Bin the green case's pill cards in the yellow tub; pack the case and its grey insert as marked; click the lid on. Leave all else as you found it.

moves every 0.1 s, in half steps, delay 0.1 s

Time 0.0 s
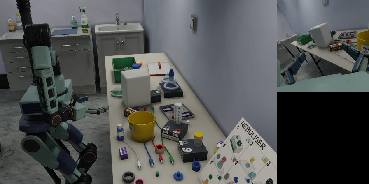C526 R445669558560516579579506439138e404570509

hold
B500502500
B501506500
B503512500
B505518500
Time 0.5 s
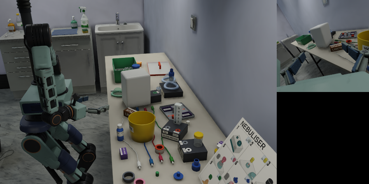C526 R445669560560516579579506439138e404570510

B506523500
B506528500
B507532500
B508534500
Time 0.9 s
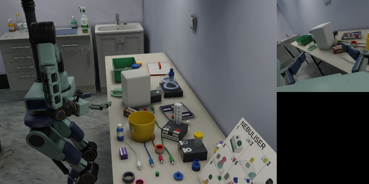C526 R447669571560516579579506439138e406570520

B508534500
B508534500
B508534500
B507532501
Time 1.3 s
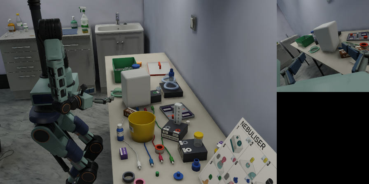C526 R450669586560516579579506439138e408570535

B506529501
B505525500
B505520500
B504514500
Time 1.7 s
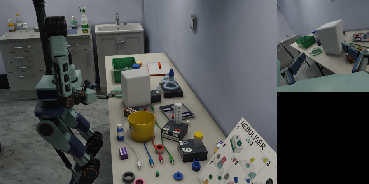C526 R452669599560516579579506439138e410570548

B502508500
hold
hold
hold
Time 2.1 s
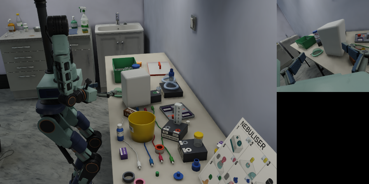C526 R452669602559516579579506439138e411569552

hold
hold
R500482500499496502500
R500460503496492505500
R501436511494488508500
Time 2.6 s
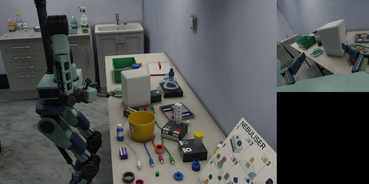C526 R452667602558517579580506440138e411568554

R500416518491484511500
R501410533488478511500
R504410551485474511500
R509422567484474510500
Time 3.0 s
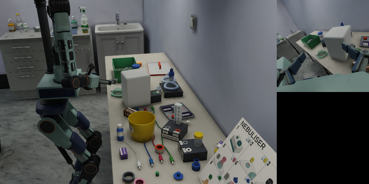C526 R452651606547527584586508450138e410549575

R509438583484472510500
R508458593484474507500
R511472598482474506500
R510484603483476504500
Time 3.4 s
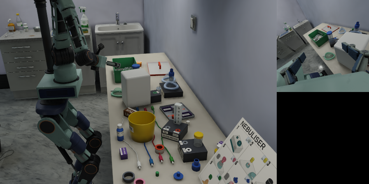C526 R454637623526542587594510467138e403537604

R512496604485478503500
R512506604486480501500
R512512604487480500500
R512518604487482500500
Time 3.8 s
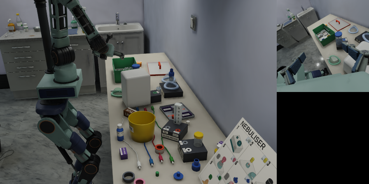C526 R456636646509555583598509483138e397535618

R513520602487484500500
R513522602488482498500
R512522601488482498500
R513522602487484497500
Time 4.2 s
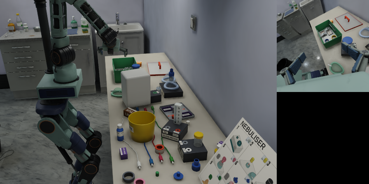C526 R459640668497563577600509497138e398535621

R512522604487484494500
R513524602488482495500
R515524604488482495500e576516491
R515524604488482493500
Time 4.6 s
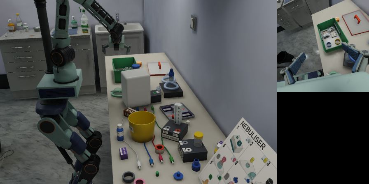C526 R461645690488571569599507510138e408536620

R513522602488482493500
R513522602488482493500
R516524602489484491500
R513524600489484491500
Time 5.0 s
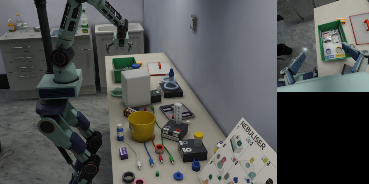C526 R463650713481579559597505524138e426542623

R513524597491484492500
R513522581492486494500
R511518564494488492500
R507512545495492493500
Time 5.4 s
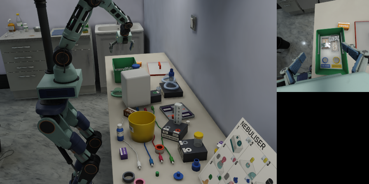C526 R466655733479584550593502536138e438549637

R506508531498496496500
R504504514500498497500
hold
R500500500
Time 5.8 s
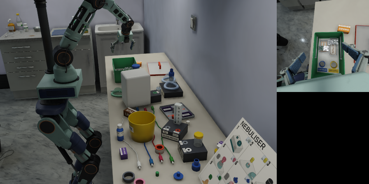C526 R467657740479586547591500541138e440552643

hold
hold
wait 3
R499500502497494500460
R496502505494488498460
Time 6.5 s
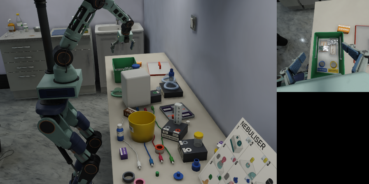C526 R467657740479586547591500541138e440552643

R494504508493480496460
R492506506491474495460
R492510506490470494460
R492512506489468491460
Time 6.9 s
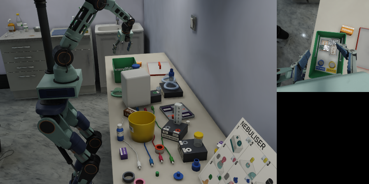C526 R466657741475589539585500553099e442555647

R492512506489468491462
R492512506491468489500
R492516506491468489500
R492516506492468488500
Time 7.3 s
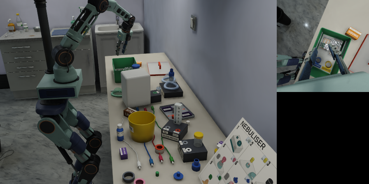C526 R464660743473593526569500572047e443559655

R495516506492468488500
R495514506492468488500
R495516506493468486500
R496516505493468486500
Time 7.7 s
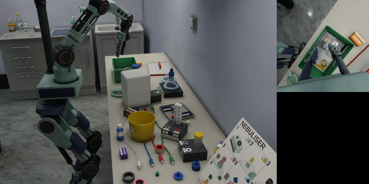C526 R463664744478597512546500589047e443564663

R495516503495468488500
R495516506496466486500
R496514505497468485500e495504512
R496516505499468486500
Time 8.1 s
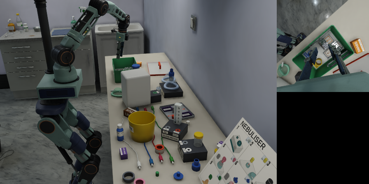C526 R462667745484599504525500597047e441565666

R497516503499470489500
R496514505499470489500
R495512503500474487500
R496510502501480490500
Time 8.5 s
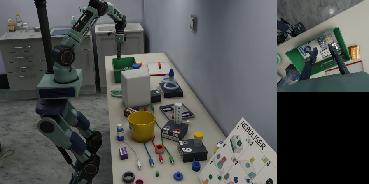C526 R461670746493600501502499600047e440566669

R499508502501486493500
R502506501501490496500
hold
hold
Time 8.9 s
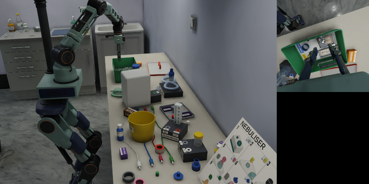C526 R460672746499600501489499599047e439565669

R500500500
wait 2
R501516498497500500500
R504536498
R504554498
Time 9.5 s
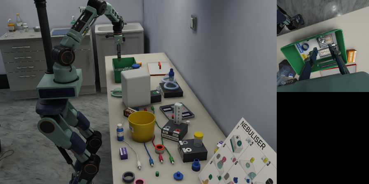C526 R461673746499600500489499599047e439566670

R503562497
R501560498
R502552501
R500544500
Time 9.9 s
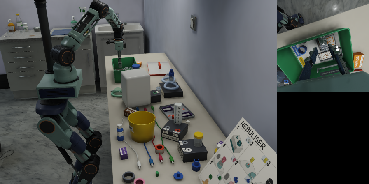C526 R461686746499600500489500599047e441571673

R500534500
R500522500
R500514500
R500508500
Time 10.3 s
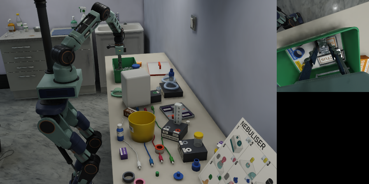C526 R461694746499600500489500599047e443574676

hold
hold
R500500500498500499486
hold
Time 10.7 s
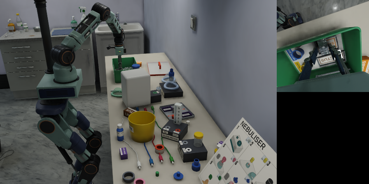C526 R461695746499600500489500599047e443575676

hold
hold
R500498500
R500490500500500500495
R500480500
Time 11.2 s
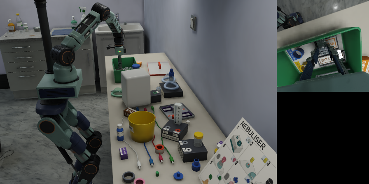C526 R461695746500600499489501599036e442575676

R503468500
R507462501
R507464501
R503474500
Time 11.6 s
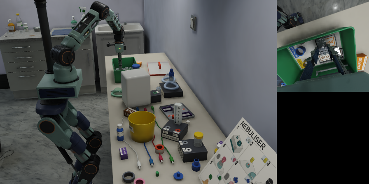C526 R462688746500600499489501599035e441572674

R500486500
R500494500
hold
hold
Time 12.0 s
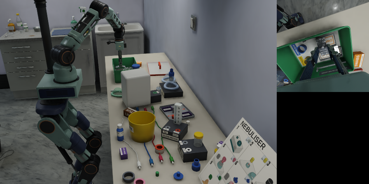C526 R462685746500600499489501599035e441571673

hold
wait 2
R500482500
R500460500
R500440494500502500500e497476476
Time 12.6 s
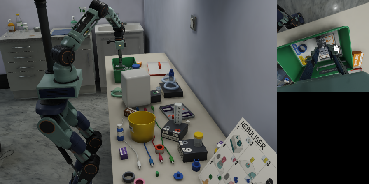C526 R463682746500600499489501599035e441570673

R503430484500504500500e494468469
R508438460500514503500
R511452434500524503500
R515462414500530503500
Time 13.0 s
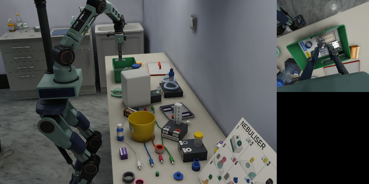C526 R464669740499600500497500600035e439563666

R514462405499532502500
R516462401497532503500
R517464399497534503500
R517466399499534502500
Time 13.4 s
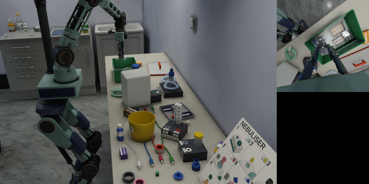C526 R467660719498600501521500598035e433550651

R517466399499534502500
R517466399500534503500
R517468399500534503500
R517470399497534503500
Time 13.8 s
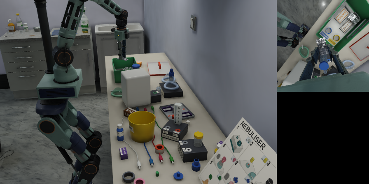C526 R470653696497600502546499589035e423542638

R517472399497534503500
R517472396499534502500
R517472396500532500500
R517472396499534502500
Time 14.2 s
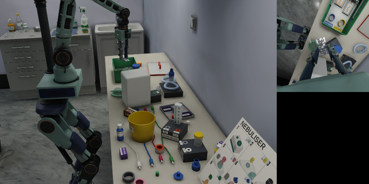C526 R474646674497600503567500574035e412537629

R518474398500534503500
R517476396500534503500
R517478396499534502500
R517478396500534500500
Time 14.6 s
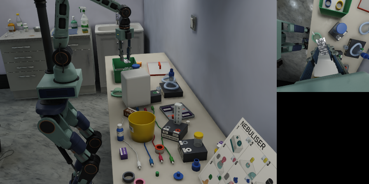C526 R477641651496600505584500554035e404535624

R518478395500534500500
R518480395499534502500
R518484395499534502500
R517488396500534500500
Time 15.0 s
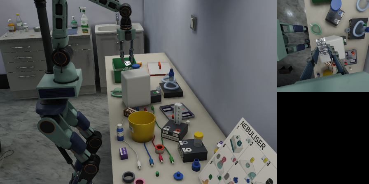C526 R481636628497600507595501530035e401535621

R516492394500534500500
R516498394500536500500
R518504395500536500500
R517508396500536500500
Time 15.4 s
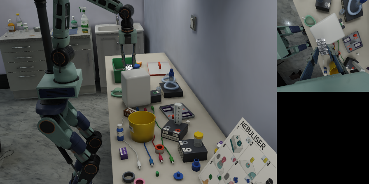C526 R485635605499600509600501504035e404535618

R518512398498538499500
R517520399498538499500
R516526401500536500500
R516530401501536498500
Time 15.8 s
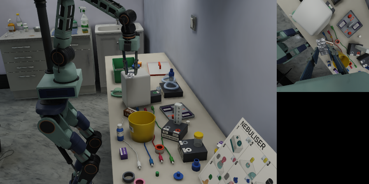C526 R488638583501600509597501476035e412537614

R516536404500536497500
R516542406498538499500e543522458
R516546409500538500500e546526455
R516552409500536497500
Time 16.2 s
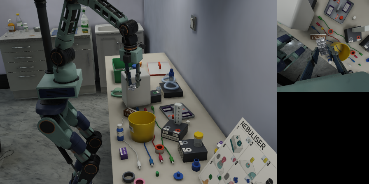C526 R492647562504599510586501449035e423542605

R514556412500536497500
R513560417500536497500
R512560424500534497500
R510554435498528499500
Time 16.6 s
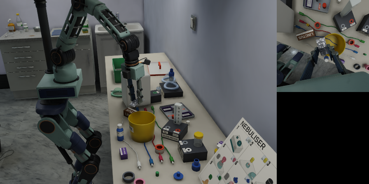C526 R495659543508599509569501428035e434549595

R508546450498522499500
R508534465498516499500
R504524477498510499500
R502512488498506499500
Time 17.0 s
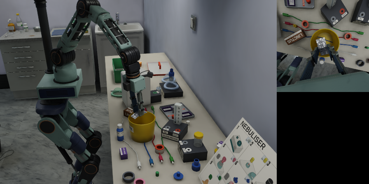C526 R497668533509599507557501418035e440557588

hold
hold
hold
hold
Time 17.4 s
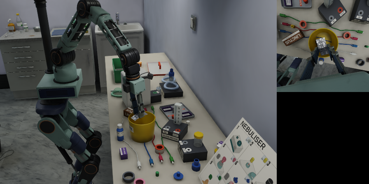C526 R497669532510599507556500417035e441557587

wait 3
R512506502
R522516505503500500500
R520530504
R510542501
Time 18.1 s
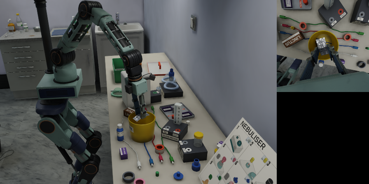C526 R500672533510599508556501417035e443559586

R503556500
R500564500
R500564500
R500556500
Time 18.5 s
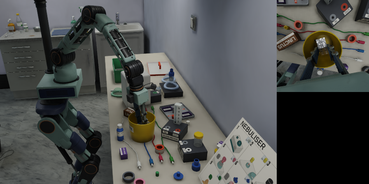C526 R500684533510599508556501417035e447564583

R500546500
R500538500
R500526500
R500518500
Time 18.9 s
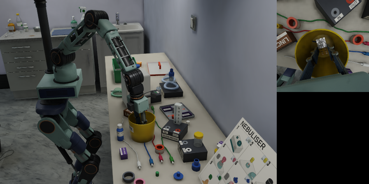C526 R500694533510599508556501417035e450569581

hold
hold
hold
R500500500500500500516
R500498500
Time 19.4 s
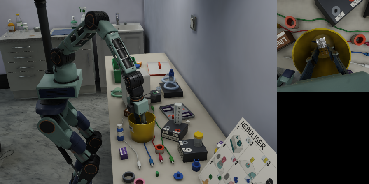C526 R500695533510599508556501417035e450570580

R500480500
R500458500
R500436500
R500420500500498500500
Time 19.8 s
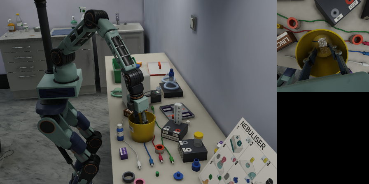C526 R500689533510599508556501417052e448566582

R500408500500494500500
R500406503500488500492
R499406517499478502500
R496408533499468502500
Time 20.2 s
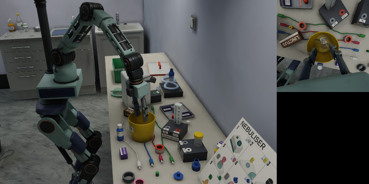C526 R500672533510599508560500420049e444560586

R493418555499462502500
R492434572499462502500e455458538
R492446587497462500500
R490452593498464499500
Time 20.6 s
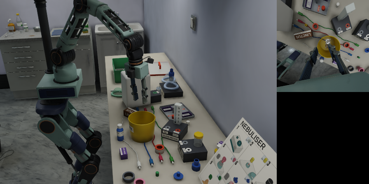C526 R499654544508599509579499438044e435550594

R489458600500464500500
R489466600499464502500
R489470606500464500500
R489474606500466500500
